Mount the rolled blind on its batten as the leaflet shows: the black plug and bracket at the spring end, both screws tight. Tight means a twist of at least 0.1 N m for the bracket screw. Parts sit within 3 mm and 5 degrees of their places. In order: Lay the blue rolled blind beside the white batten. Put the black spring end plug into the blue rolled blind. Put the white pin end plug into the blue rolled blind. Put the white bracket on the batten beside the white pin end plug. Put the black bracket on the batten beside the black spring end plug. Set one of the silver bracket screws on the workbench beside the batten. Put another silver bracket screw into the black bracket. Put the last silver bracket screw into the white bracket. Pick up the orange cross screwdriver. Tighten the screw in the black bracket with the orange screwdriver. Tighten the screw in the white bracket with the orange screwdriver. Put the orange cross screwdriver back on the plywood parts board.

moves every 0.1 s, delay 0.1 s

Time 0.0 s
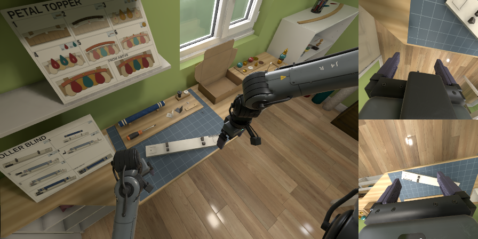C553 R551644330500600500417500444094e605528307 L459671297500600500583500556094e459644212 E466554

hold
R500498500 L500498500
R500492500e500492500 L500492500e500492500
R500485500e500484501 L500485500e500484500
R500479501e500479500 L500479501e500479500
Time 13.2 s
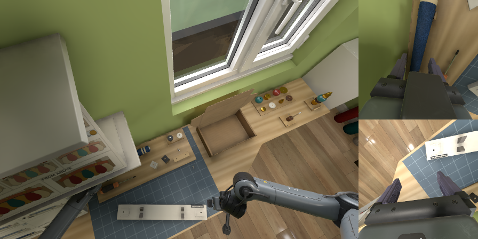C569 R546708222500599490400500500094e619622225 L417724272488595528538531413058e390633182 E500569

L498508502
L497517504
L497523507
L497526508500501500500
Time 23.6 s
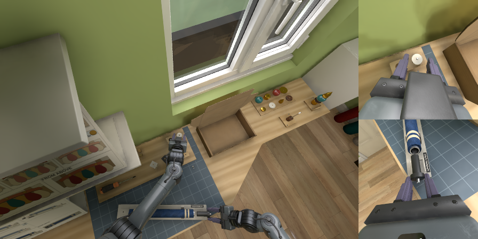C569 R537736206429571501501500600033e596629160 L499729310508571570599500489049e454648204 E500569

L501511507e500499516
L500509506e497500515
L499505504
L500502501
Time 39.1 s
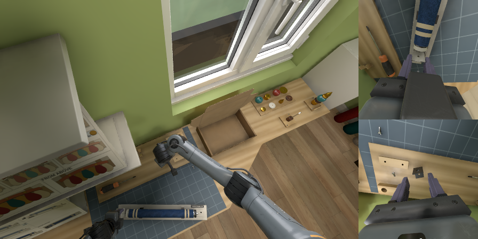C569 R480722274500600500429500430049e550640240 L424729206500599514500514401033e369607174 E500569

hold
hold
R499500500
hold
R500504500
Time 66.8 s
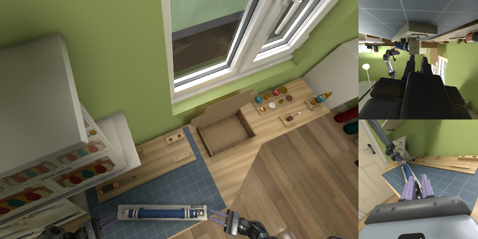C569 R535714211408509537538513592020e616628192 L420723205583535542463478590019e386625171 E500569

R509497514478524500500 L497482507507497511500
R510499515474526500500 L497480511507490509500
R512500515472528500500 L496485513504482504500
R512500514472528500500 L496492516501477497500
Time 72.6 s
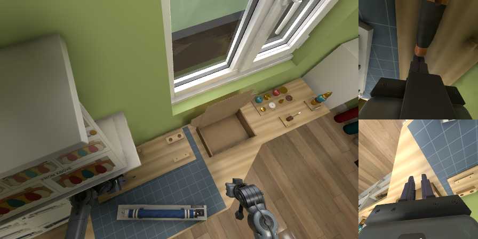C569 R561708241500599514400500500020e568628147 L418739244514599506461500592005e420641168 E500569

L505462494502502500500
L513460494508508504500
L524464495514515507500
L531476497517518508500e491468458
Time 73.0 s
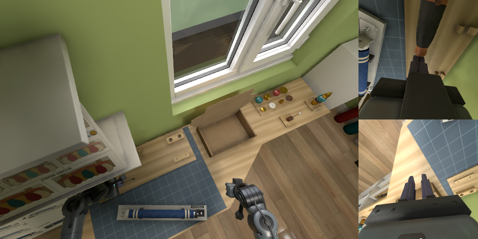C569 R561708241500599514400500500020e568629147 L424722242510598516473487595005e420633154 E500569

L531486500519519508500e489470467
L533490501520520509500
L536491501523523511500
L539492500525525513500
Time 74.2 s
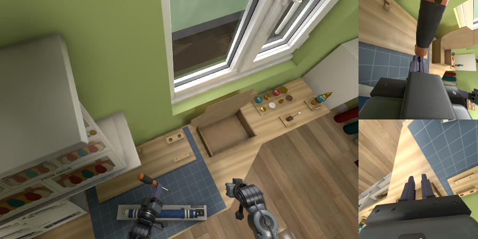C569 R561707241500599514400500500020e568628147 L480709241529547584578438508005e418625145 E500569

L552491495522525517500
L553491495522524518500
L554491494523523519500
L553491494522522518500
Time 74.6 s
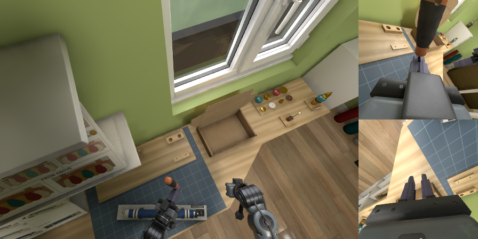C569 R561707241500599514400500500020e568628147 L500705239547530583586462465005e418631152 E500569

L547493494519520516500
L538495495515517514500
L526496496511512510500
L515498498507507505500
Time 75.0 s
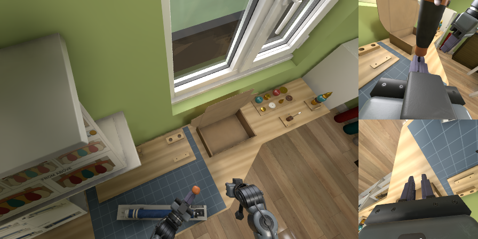C569 R561707241500599514400500500020e568628147 L520702237563521575577495436005e420638163 E500569

L506499499503503502500
hold
hold
hold
B497500500
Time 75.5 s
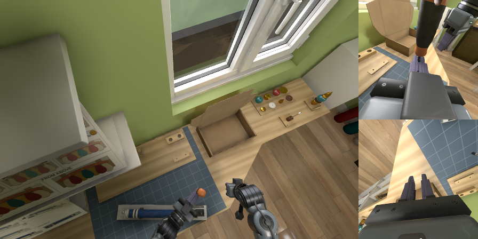C569 R561707241500599514400500500020e568628147 L522702236566520573574501433005e420639165 E500569

B487497500
B472493500
L502500496 B459490500
B451489500
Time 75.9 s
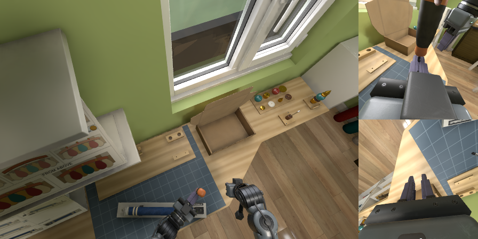C568 R563709243500599514400500500020e570630146 L524704239566520572574501432005e422641165 E500569

B452489500
B460491500
R500500502 B473494500
B489497500
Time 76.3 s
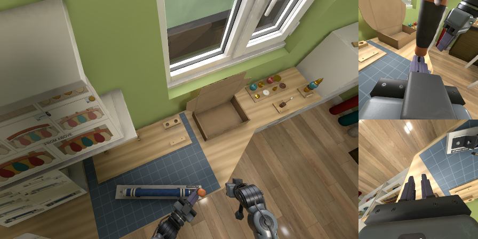C570 R563709237500599514400500499020e570630143 L524704232565520573575500434005e422641160 E500569

hold
hold
hold
hold
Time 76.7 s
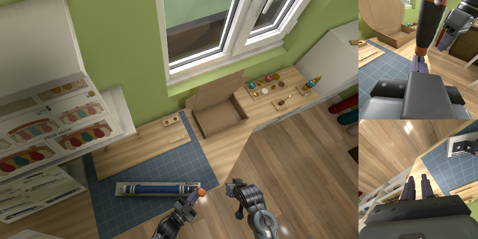C569 R559708245500599514400500500020e566630150 L521703240566520573574500433005e418640169 E500569

hold
hold
R496499496499495500538 L500501500
R490498492498488499500 L500503500
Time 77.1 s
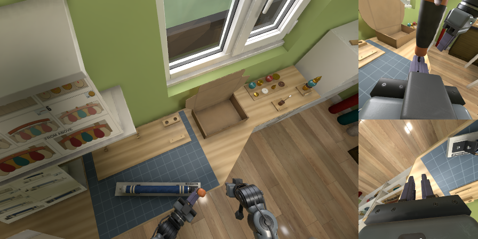C569 R559708244499599513400500497020e567629150 L521703240566520573574500433005e418640169 E500569

R484497486497479498500 L500509500499500500500
R479495481497471498500 L501516501
R473494477496466498500 L500520500
R470494475495464498500 L500521500
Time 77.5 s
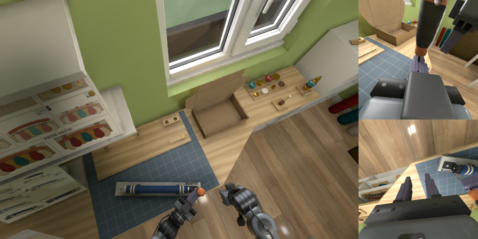C569 R549706236498600508410502457050e586626153 L521710240566521572574500433005e421642170 E500569

R473495477495465498500 L500519500
R476496479495469498500 L500517501
R482496485497478498500 L500513500
R489497491498486499500 L499509500
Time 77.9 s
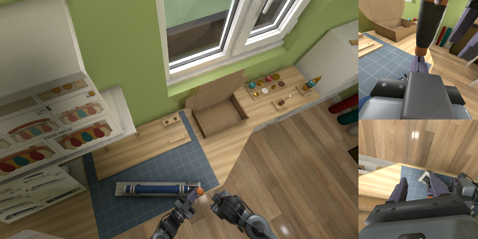C569 R540704227500600501436501424058e598626161 L521716240566521572574500433005e425643172 E500569

R495499496 L500504500
R497500498499499501500
hold
R499500500500500500500
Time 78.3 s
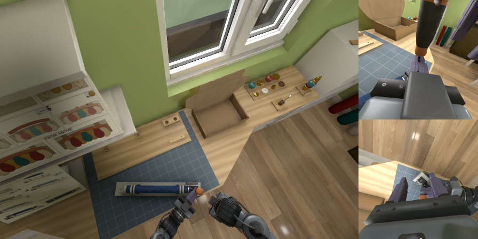C569 R538704226500600500442500418058e600627164 L521718240566521572574500433005e426644173 E500569

hold
hold
R493500505 L500501500
R484501511
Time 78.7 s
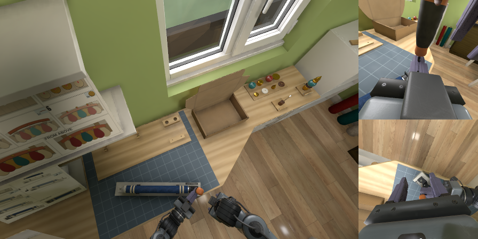C569 R538704226500600500443500418058e600627165 L521718240566521572574500433005e426644173 E500569

R474501519
R468500524500499500489 L500501501
R467500524500493500500 L500501501
R472501521500485500500 L500501501501500500500
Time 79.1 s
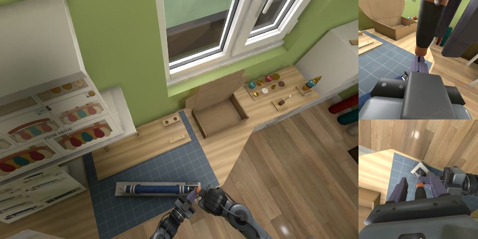C569 R526704235500600500444500417058e592636172 L521719240566521572574500433005e427644174 E500569

R484501512500472500500 L501501501
R495501503500459501500 L501501500
R500502499500452501500 L501501499
R500502499500449500500 L500501500
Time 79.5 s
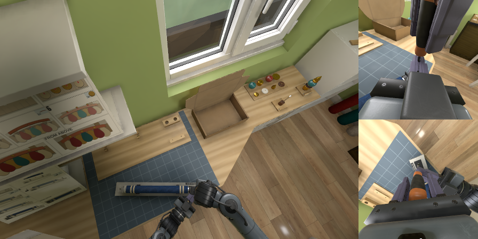C569 R520705239500600500491500400047e583642176 L521719240566520573574500433005e427644174 E500569

R500501501500449500500 L500501501
R500501501500449500500 L500501501
R500501499500448500500 L500501499
R500501500500449500500
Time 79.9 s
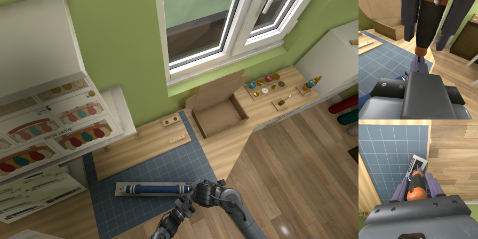C569 R520705239500600500572500431047e576643176 L521720240566520573574500433005e428644174 E500569

R500502500500450500500 L500501500
R500502500500451500500
R501501500500457500500 L500502500
R500501500500466500500e493501500
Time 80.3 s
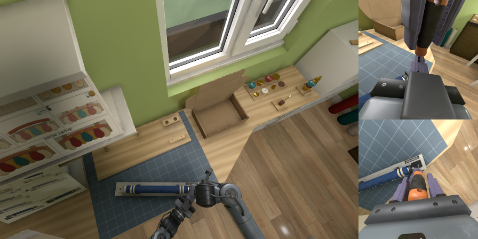C569 R520706239500600500599500490047e572644176 L521720240566520573574500433005e428644174 E500569

R500501500500477500500
R500500500500485500500 L500503500
R500500500500493500500
hold
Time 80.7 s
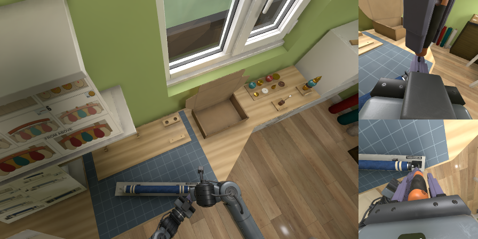C569 R520706239500600500597500523047e570645177 L521720240566520573574500433005e428644174 E500569

R501500500
hold
R500500500500500500480
hold
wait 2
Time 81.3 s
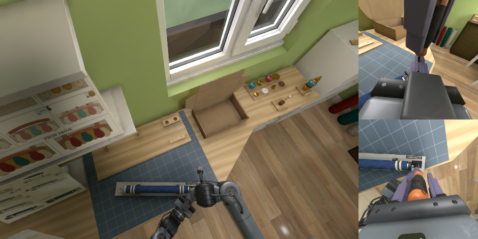C569 R520706239500600500597500523036e570645177 L521720240566520573574500433005e428644174 E500569

hold
hold
R500499500500500500491 L500503500499500501509
hold
R500500500500504500500
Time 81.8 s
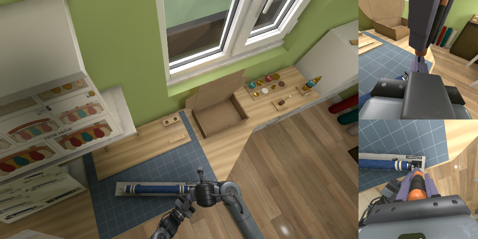C569 R520706239500600500597500523034e570645177 L521720240566520573574500433005e428644174 E500569

R500500500500523500500
R500501500500544500500 L500503500
R501501500500553500500
R500502500500554499500
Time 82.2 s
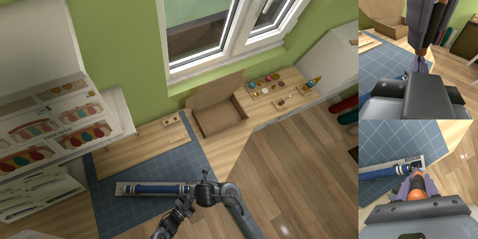C569 R520706239499600500599501488033e573644177 L521720240566521572574500433006e428644174 E500569

R501502500499554499500 L500501501
R501502500499555500500
R501502499499554500500
R501502498499554499500
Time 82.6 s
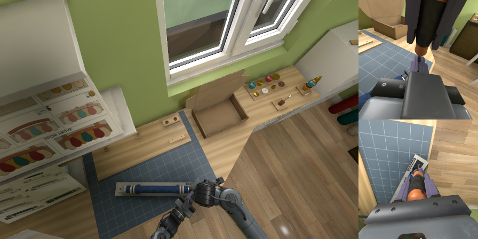C569 R520706239499600501548501412033e582642177 L521720240566521572574500433006e428644175 E500569

R501502498499554499500
R501502498499554499500 L500500501
R501502498498554500500 L500500502
R500502498498555500500
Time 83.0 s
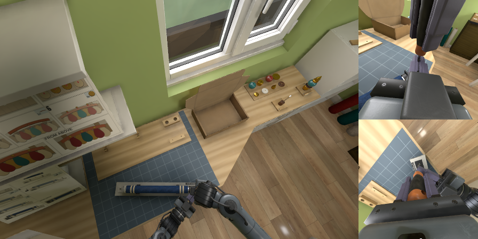C569 R520706239499600501478501403033e586641179 L521720240566521572574500433006e428644174 E500569

R500502498498555500500
R500502498498554500500 L500501502
R500502497499554500500
R500502497499554500500
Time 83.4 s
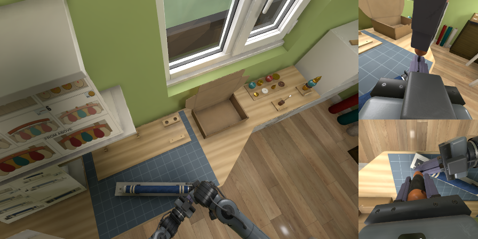C569 R520706239500600501408500461033e590641182 L521720240566521572574500433006e428644175 E500569

R499502498499554501500
R499502498499554501500
R499502498499555501500
R499502498499554501500 L500500502
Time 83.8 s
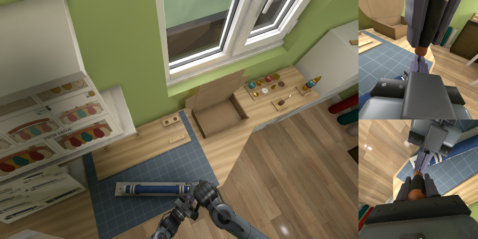C569 R520706239500600501410500543033e591642185 L521721240566521572574501433006e428645175 E500569

R499502499500554500500
R499501500500554500500
R500501500500554500500
R500502500500554500500
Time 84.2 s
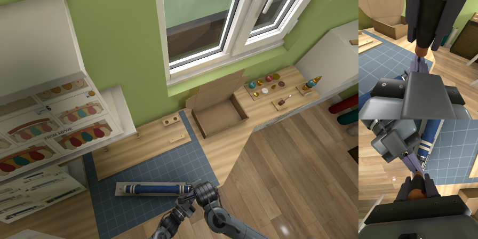C569 R520707239500600500471500596033e590643191 L521721241566521573574500433006e428644175 E500569

R500502501500554500500 L501500502
R499501500501554500500
R500501501501554500500
R500502501501551500511
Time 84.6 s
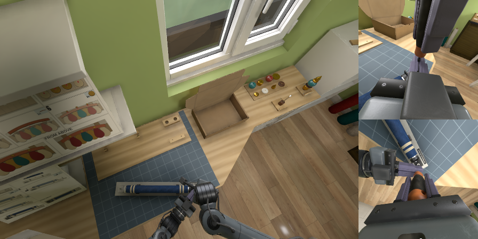C569 R520707239499600500552501586033e589645196 L522721241565521573574500433006e429645175 E500569

R500501502500533500500
R500501501500514499500
Re501499500
hold
